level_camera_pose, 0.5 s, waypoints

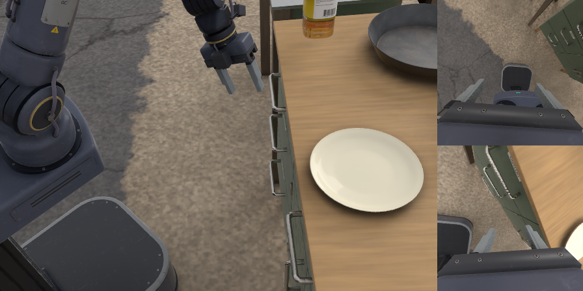R 4 601 741, 32 93 -16, 84 -36 -40, 66. L -376 315 1026, 0 100 0, 70 0 -71, 110. Camera 1486, -7 73 68, 100 9 0
R501650435532593484584464460066 L406579506500600500570500429110

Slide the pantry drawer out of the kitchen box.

R498674454548586481583449479053 L403578510500600500570500429110
